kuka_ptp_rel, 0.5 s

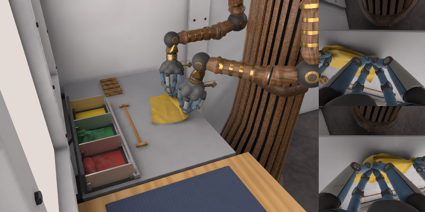R joints -15 -26 11 116 17 -84 -41, 364 -193 51, 9 22 -97, 68 70 22, 7, tips 0 -12 180, 14 2 181, 1 15 180, -8 -1 179. L joints -62 -20 18 112 11 -80 0, 361 -6 52, 9 -22 -97, -70 68 -22, 1, tips 0 8 178, 11 1 181, -1 -12 182, -12 2 180. Torso joints 605. Base. Camera 867 998 794, -29 -79 -54, -94 35 -2

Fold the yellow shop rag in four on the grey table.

R: PTP_REL {A1 -0.28, A2 2.80, A3 0.21, A4 -5.61, A5 -0.50, A6 -2.96, A7 0.56}
R: GRIP(0.0)
L: PTP_REL {A1 0.82, A2 2.61, A3 1.22, A4 -5.83, A5 3.67, A6 -1.94, A7 -2.62}
L: GRIP(0.0)
